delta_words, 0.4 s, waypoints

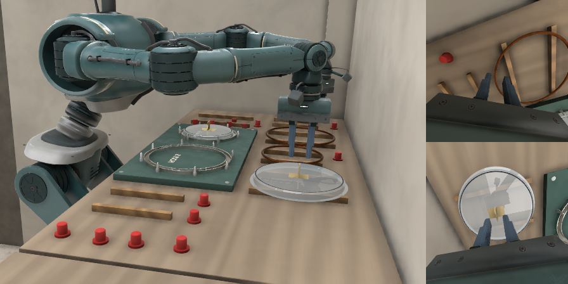R 203 285 954, 0 100 0, -98 0 20, 26. L 351 304 1451, -4 100 -4, -68 -6 -73, 26. Base. Camera 372, 1 27 96, 100 -3 0

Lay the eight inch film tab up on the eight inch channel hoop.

R right 2 down 4 near 2 tipaway 1 tipright 1 L right 7 down 5 away 2 ccw 1 B499500500
